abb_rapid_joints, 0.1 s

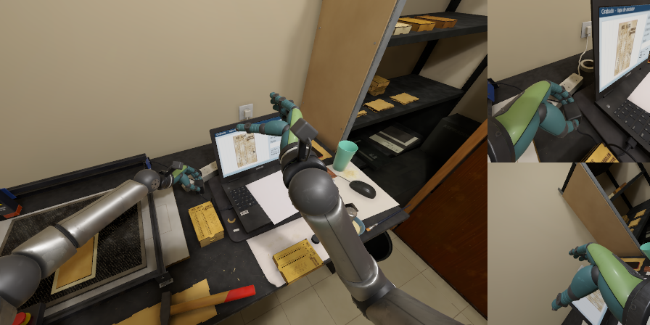R joints 25 16 -27 139 -19 -71 107, 530 -105 469, 79 60 -9, 61 -76 24, 96, tips 15 -12 123, 21 106 124, 4 106 125, -13 107 122, -28 104 102. L joints 53 30 -68 69 66 -31 42, 684 91 86, 0 -58 -82, -100 2 -1, 34, tips 14 -21 124, 24 -70 125, 6 -70 125, -9 -40 60, -21 -39 54. Camera 132 -12 697, 72 -11 -68, -15 -99 0
T_ROB_R: MoveAbsJ [25.2,16.2,-26.9,139.0,-19.1,-71.0,107.0], vmax, fine, tool0;
T_ROB_R: g_MoveTo 96.0;
T_ROB_R: Set_thumb [14.9,-12.0,123.1];
T_ROB_R: Set_index [21.1,105.6,124.2];
T_ROB_R: Set_middle [3.9,106.3,125.3];
T_ROB_R: Set_ring [-12.6,106.7,121.6];
T_ROB_R: Set_little [-28.1,104.4,102.2];
T_ROB_L: MoveAbsJ [53.3,30.5,-67.9,68.7,65.7,-30.9,42.4], vmax, fine, tool0;
T_ROB_L: g_MoveTo 33.7;
T_ROB_L: Set_thumb [14.4,-21.1,124.3];
T_ROB_L: Set_index [23.7,-69.9,125.4];
T_ROB_L: Set_middle [5.9,-69.7,125.0];
T_ROB_L: Set_ring [-9.5,-39.9,59.5];
T_ROB_L: Set_little [-21.0,-39.4,53.8];

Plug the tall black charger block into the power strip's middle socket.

T_ROB_L: MoveAbsJ [54.6,30.1,-66.7,71.0,58.8,-34.0,51.2], vmax, fine, tool0;
T_ROB_L: g_MoveTo 19.1;
T_ROB_L: Set_thumb [19.0,-58.3,110.6];
T_ROB_L: Set_index [21.3,-49.3,118.5];
T_ROB_L: Set_middle [5.1,-51.1,117.9];
T_ROB_L: Set_ring [-9.5,-40.0,58.2];
T_ROB_L: Set_little [-21.0,-40.4,51.8];
